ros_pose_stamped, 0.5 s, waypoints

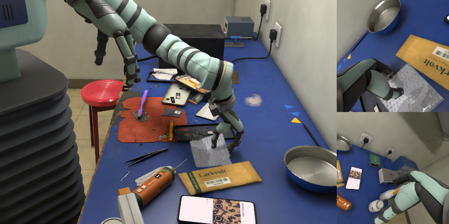R 461 81 331, 0 0 -100, 100 0 0, 81, tips 13 -10 103, 18 89 104, 3 90 105. L 472 383 24, -23 -30 -93, -57 -74 37, 23, tips 13 -21 105, 18 -56 105, 3 -57 105. Camera 897 -211 555, -62 59 -51, 69 73 0
right_pose: {position: {x: 0.4607, y: 0.0809, z: 0.3311}, orientation: {x: -0.707, y: -0.708, z: 0.002, w: 0.000}}
right_gripper: {position: 0.0806}
right_thumb: {thumb_x: 0.0126, thumb_y: -0.0103, thumb_z: 0.1033}
right_index: {index_x: 0.0178, index_y: 0.0890, index_z: 0.1043}
right_middle: {middle_x: 0.0034, middle_y: 0.0896, middle_z: 0.1053}
left_pose: {position: {x: 0.4719, y: 0.3829, z: 0.0236}, orientation: {x: 0.930, y: -0.316, z: -0.061, w: 0.180}}
left_gripper: {position: 0.0233}
left_thumb: {thumb_x: 0.0130, thumb_y: -0.0209, thumb_z: 0.1045}
left_index: {index_x: 0.0176, index_y: -0.0564, index_z: 0.1053}
left_middle: {middle_x: 0.0034, middle_y: -0.0572, middle_z: 0.1050}

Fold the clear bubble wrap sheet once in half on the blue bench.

right_pose: {position: {x: 0.4601, y: 0.0804, z: 0.3305}, orientation: {x: -0.707, y: -0.707, z: 0.002, w: 0.000}}
left_pose: {position: {x: 0.4678, y: 0.3785, z: 0.0136}, orientation: {x: 0.942, y: -0.321, z: -0.033, w: 0.094}}
left_gripper: {position: 0.0101}
left_thumb: {thumb_x: 0.0131, thumb_y: -0.0300, thumb_z: 0.1021}
left_index: {index_x: 0.0176, index_y: -0.0504, index_z: 0.1039}
left_middle: {middle_x: 0.0035, middle_y: -0.0540, middle_z: 0.1039}
